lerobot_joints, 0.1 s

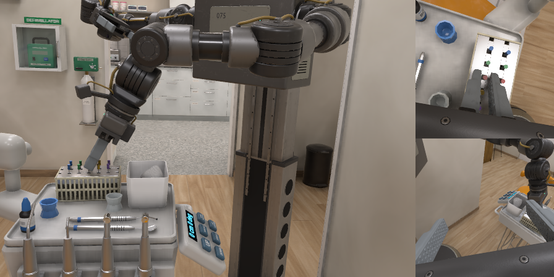R joints 19 85 -1 136 -35 40 -115, 352 -247 342, 9 93 -35, 95 3 32, 110. L joints 80 11 -84 72 -62 -18 -78, 665 10 79, 36 -32 -88, -66 -75 0, 11. Torso joints 886. Camera 1110 667 346, -76 -59 -26, -62 78 4
{"right_j1.pos": 19.2, "right_j2.pos": 85.0, "right_j3.pos": -1.3, "right_j4.pos": 136.2, "right_j5.pos": -34.9, "right_j6.pos": 39.6, "right_j7.pos": -114.9, "right_grip.pos": 100, "left_j1.pos": 80.0, "left_j2.pos": 10.9, "left_j3.pos": -83.9, "left_j4.pos": 71.9, "left_j5.pos": -62.3, "left_j6.pos": -18.4, "left_j7.pos": -77.7, "left_grip.pos": 10, "t1.pos": 886.2}

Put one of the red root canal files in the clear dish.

{"right_j1.pos": 18.9, "right_j2.pos": 85.1, "right_j3.pos": -1.2, "right_j4.pos": 136.2, "right_j5.pos": -34.8, "right_j6.pos": 39.6, "right_j7.pos": -114.9, "right_grip.pos": 100, "left_j1.pos": 79.8, "left_j2.pos": 10.8, "left_j3.pos": -84.0, "left_j4.pos": 71.8, "left_j5.pos": -62.0, "left_j6.pos": -18.6, "left_j7.pos": -77.8, "left_grip.pos": 10, "t1.pos": 886.2}
